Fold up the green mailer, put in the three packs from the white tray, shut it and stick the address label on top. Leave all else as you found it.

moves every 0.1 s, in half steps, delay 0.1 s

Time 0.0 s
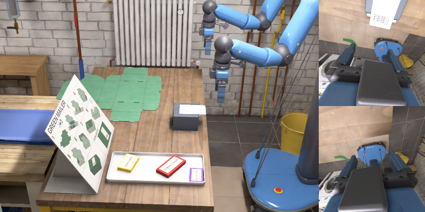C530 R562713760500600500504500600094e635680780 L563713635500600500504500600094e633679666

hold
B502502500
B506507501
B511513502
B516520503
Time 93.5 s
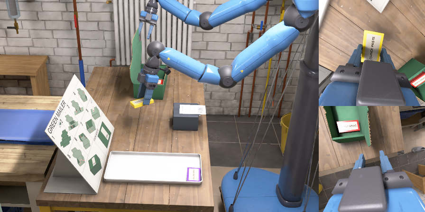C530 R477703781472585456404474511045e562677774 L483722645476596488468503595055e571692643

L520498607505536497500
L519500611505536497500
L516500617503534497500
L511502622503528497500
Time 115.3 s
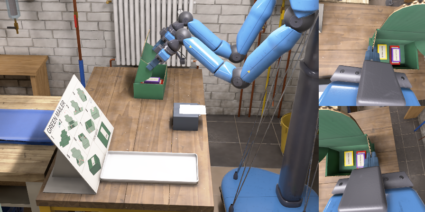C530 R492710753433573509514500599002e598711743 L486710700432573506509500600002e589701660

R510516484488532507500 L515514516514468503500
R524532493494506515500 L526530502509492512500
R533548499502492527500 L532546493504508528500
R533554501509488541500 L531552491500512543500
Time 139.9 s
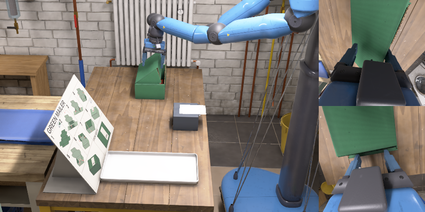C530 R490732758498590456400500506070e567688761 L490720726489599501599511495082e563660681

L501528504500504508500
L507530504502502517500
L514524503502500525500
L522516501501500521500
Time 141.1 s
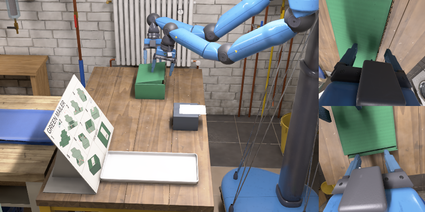C530 R490732758498590456400500506070e567688761 L502731726481598502598519494082e575682677

L501520502
R500514500498500501500 L500504502
R500498500491500502500 L500460502
R500482502485500503500 L498436501500500498500
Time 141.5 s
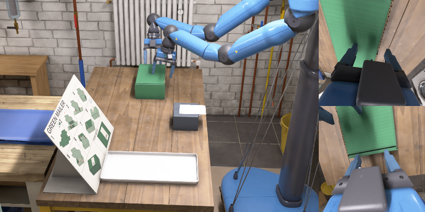C530 R490732758498588453400501506070e567688761 L502729726482598501598518494081e576682677

R500470502483502502500 L500458500
R500470502485502503500
R500480498489500502500
R500490498
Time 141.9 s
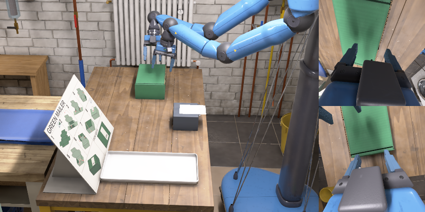C530 R490726758496582443400500506070e567687764 L502724726482598501598518494081e575681677

R500496500 L498500500
hold
hold
hold
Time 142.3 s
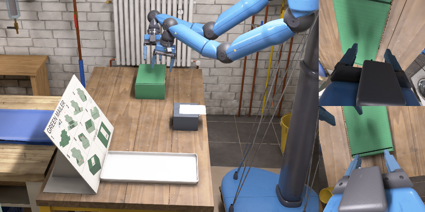C530 R490726758496582443400500506070e567687764 L502724726482598501598518494081e575681677

hold
R496494499507502506460 L515486481501500513460
R492486498514502511460 L527472461500500525460
R493482494516500512460 L536466453501500529460
R493480494518500512500 L545472439501500531500
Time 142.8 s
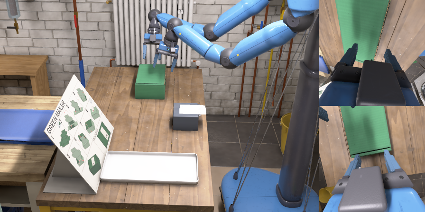C530 R489724758491585449400494507065e568689762 L505720721471596502595529494075e584692672

R491480494521502515460 L557486421500500535469
R489478495525502518460 L566494409502500537500
R487472495525502518470 L572494400501500539500
R489476495519502515500 L576494394501498541500
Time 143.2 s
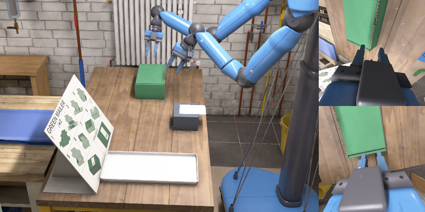C530 R486719757480591464402481506017e571693757 L518717703446584504584554495041e606710655

R495488497510500509500 L576494392503498542500
L576498394503500542500
L573502398501500539500
L571504397501498539500
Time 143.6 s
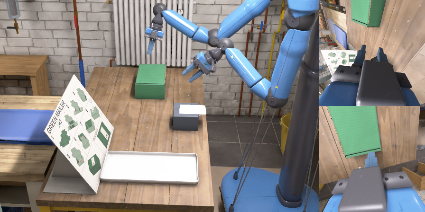C530 R485717756475592470403475505000e571694756 L535716679423564505564577496037e638716628

L571504397501498539500
L573506396501498539500
L572510393501498539500
L562526408502500537500
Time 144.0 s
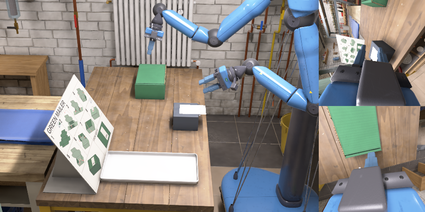C530 R485717756475592470403476505000e571694756 L550717656408539505539592498037e672703605

L533568444500502525500
L505590477500502510500
L494562490
L497524495
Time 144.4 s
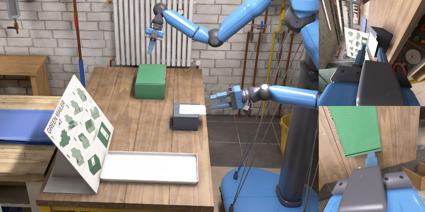C530 R486717757475592470403475505000e571694756 L556731646403524505524597499037e683698610

L500506498500500500500
hold
hold
hold
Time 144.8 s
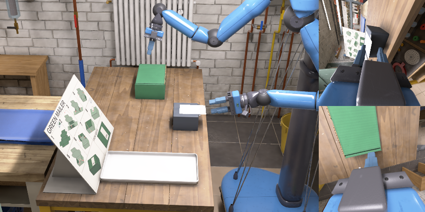C530 R485717756475592470403475505000e571694756 L556733645403524506524597499037e683698611

hold
hold
R498502501 L500500502
hold
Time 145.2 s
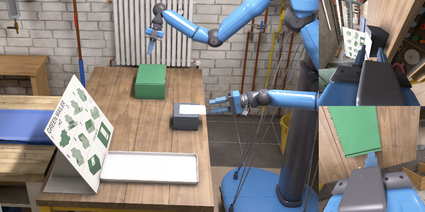C530 R485717757475592470403476505000e571694756 L556733645403524505524597499037e683698610

hold
L497502493499500494487
L493502486499500487500
L491500484499500487500
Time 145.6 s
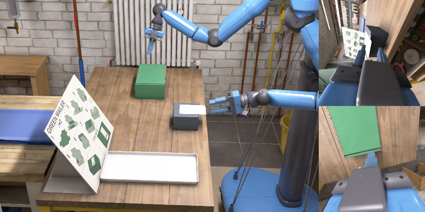C530 R485717757475592470403475505000e571693756 L555733644404528505528596498037e685698615

L485498484499500487500
L473500485500500490500
R500500500 L466500488500502492500
L473502494
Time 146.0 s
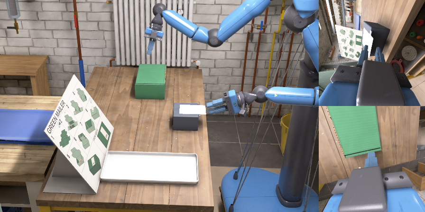C530 R485717757475592470403475505000e571693756 L551733641407536505536593498024e683701626

L484500500500500502500
L494500501
hold
hold
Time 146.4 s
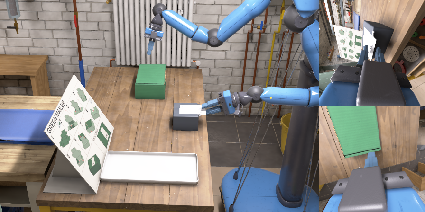C530 R485717757475592470403475505000e571693756 L547733640407535505535593498024e681703627

L500500500500500500476
hold
hold
hold
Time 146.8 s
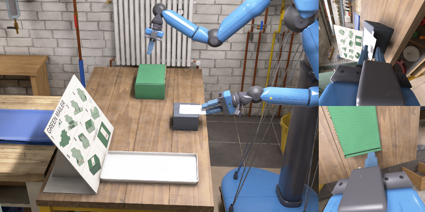C530 R485717757475592470403475505000e571693756 L547733640407535505535593498020e681703627

hold
L502498500
hold
hold
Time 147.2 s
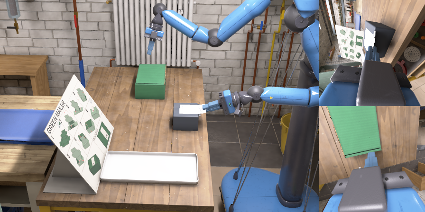C530 R485717757475592470403475505000e571693756 L547732640406534505534594498002e681703627

L502506500
L504496501
L506480499500502500500
L512442501501502506500
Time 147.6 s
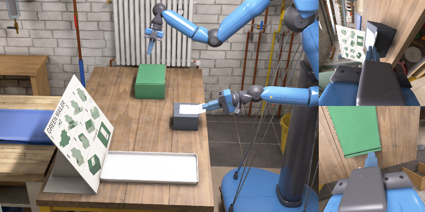C530 R485718757475592470403476505000e571694756 L547730640406534506534594498000e681702627

L511402505501500513500
L496416526500500510500
L477446546
L464464559
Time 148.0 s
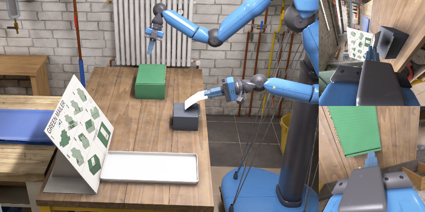C530 R486717757475592470403475505000e571693756 L547713646404527506527596498000e679703619

L455482580500500498500
L451492597499498494500
L451496606500498492500
L452496608500500490500
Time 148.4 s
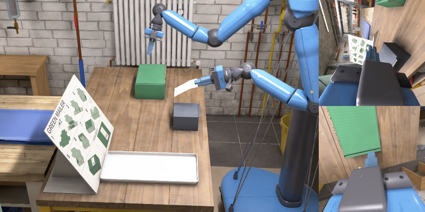C530 R485717757475592470403476505000e571693756 L536710666405531505531595499000e654713617

L453496606500502490500
L451496604500502490500
L451496604500500492500
L451496604500500492500
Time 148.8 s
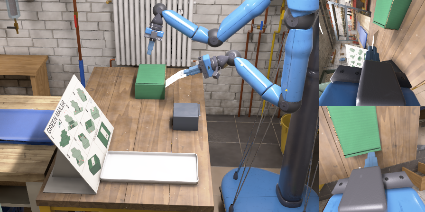C530 R485717757475592470403475505000e571693756 L525710689407537505537593498000e632717634

L451498604498500489500
L451498604498502489500
L451496604500502492500
L450496601502500492500
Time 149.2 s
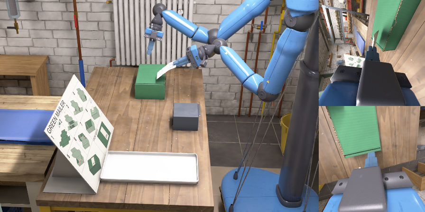C530 R485717757475592470403475505000e571693756 L514709713410544504544590498000e615713654

L444500598500500498500
L440508581501502506500
L438518545502502519500
L447522515502500525500
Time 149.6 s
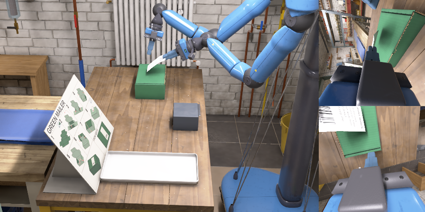C530 R485717757475592470403475505000e571693756 L502710729409541504541591498000e606706666

L471516501502502519500
L490506498
L499502498
hold
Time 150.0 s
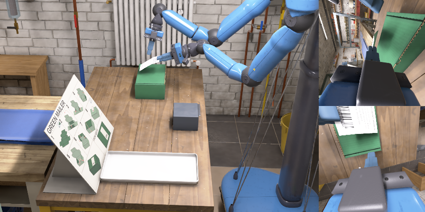C530 R485717757475592470403475505000e571693756 L497713730405531505531595499000e604705667

hold
hold
hold
hold
L503500497
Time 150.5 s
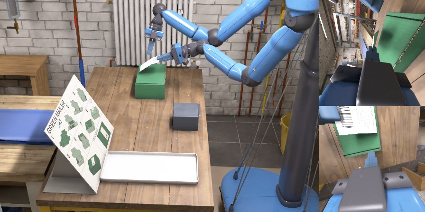C530 R485717757475592470403475505000e571693756 L497713730405531505531595499000e604705667

hold
hold
hold
L502520500
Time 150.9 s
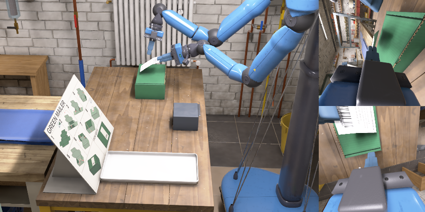C530 R485717757475592470403475505000e571693756 L497713730405531505531595499000e604705667

R500502492502500499500 L504540501500498500500
R490512453505500487500 L506544499
R480522411510500474500 L508538500500500502500
R476524392513500468500 L509536498501500504500
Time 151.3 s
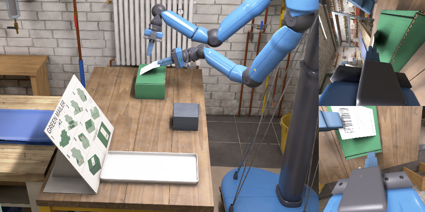C530 R484719750482594473402482504000e566690751 L498721730405531504531595499000e605706666

R479522395511502470500 L507532497501500506512
R488512436506502481500 L506520499
R498502481503500495500
hold
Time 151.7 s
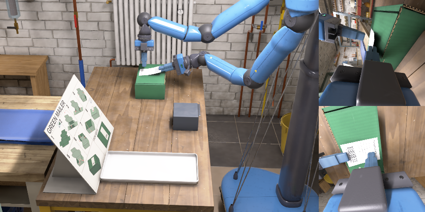C530 R480723732500598480400501504000e558682742 L499727730404528504528596499012e606707666

hold
hold
L499500498
hold
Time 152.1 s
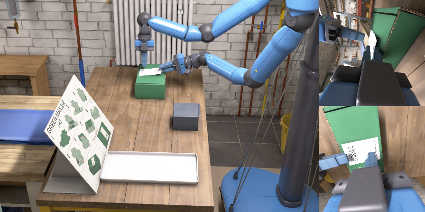C530 R480723733499598480400500504000e559682743 L499726730404528504528596499012e606707666

hold
hold
hold
R501498502
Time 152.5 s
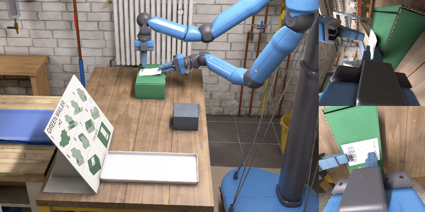C530 R480723732499598480400500504000e559682743 L499727730404528504528596499012e606707666

L501498502
hold
hold
hold
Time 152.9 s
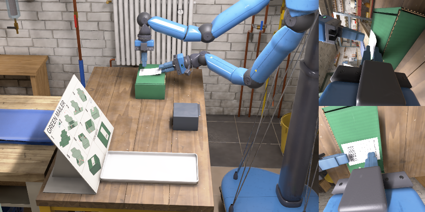C530 R480723733499598480400500504000e559682743 L499726730404528504528596499012e606706666

R501518480
R500536465
R500534473
R500522492
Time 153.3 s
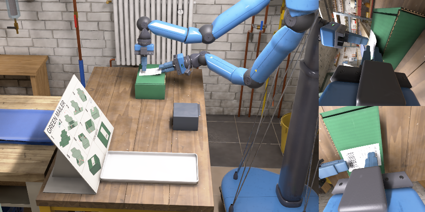C530 R480729728499598480400500504000e559683740 L499726730404528504528596499012e606706666

R500518498
R502516500 L502500500
R502516500 L510498500500500492500
L515498499501500488500
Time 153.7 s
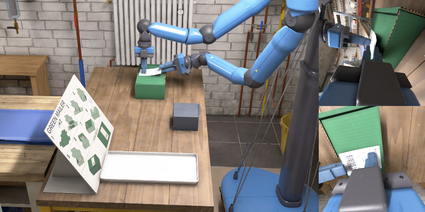C530 R480730728498598480400499504000e560683740 L501726730405530504530595499012e606707666

hold
L498502500499500498500
hold
L498500501
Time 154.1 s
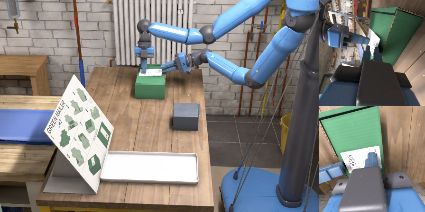C530 R480730728498598480400499504000e560683740 L502726730406533504533594498012e607707665

hold
hold
L496502499
L494502499
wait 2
